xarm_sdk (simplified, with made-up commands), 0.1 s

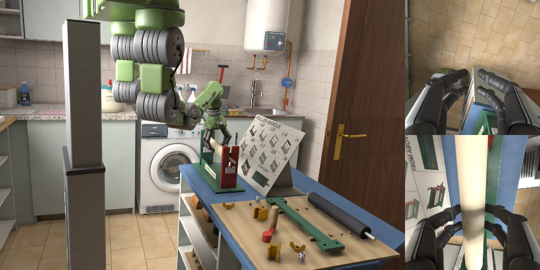R 466 120 143, 17 -2 -99, -98 14 -17, 37, tips 18 -25 145, 18 27 146, -18 27 145, -18 -25 145. L 326 597 197, 0 0 -100, 99 11 0, 16, tips 18 16 147, 18 -16 147, -18 -16 147, -18 16 147. Base. Camera -204 -1096 524, 42 88 -23, 90 -42 6
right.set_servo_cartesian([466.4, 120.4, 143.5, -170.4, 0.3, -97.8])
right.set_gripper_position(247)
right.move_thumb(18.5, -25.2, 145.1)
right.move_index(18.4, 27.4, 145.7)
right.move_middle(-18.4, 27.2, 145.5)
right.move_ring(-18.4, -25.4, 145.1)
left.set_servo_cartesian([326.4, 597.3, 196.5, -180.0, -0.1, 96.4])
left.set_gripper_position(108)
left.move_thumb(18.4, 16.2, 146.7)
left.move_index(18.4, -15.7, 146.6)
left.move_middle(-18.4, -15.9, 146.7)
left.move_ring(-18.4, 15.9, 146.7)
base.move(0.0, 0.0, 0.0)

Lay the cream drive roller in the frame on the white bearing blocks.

right.set_servo_cartesian([466.1, 119.8, 123.7, -170.3, 0.4, -97.8])
right.set_gripper_position(146)
right.move_thumb(18.5, 13.8, 124.1)
right.move_index(18.4, -28.1, 107.4)
right.move_middle(-18.4, -28.1, 107.5)
right.move_ring(-18.4, 27.6, 110.1)
left.set_servo_cartesian([325.9, 597.2, 196.8, -180.0, -0.1, 96.4])
left.move_thumb(18.4, 16.1, 146.7)
left.move_index(18.4, -15.5, 146.8)
left.move_middle(-18.4, -15.5, 146.8)
left.move_ring(-18.4, 15.6, 146.8)
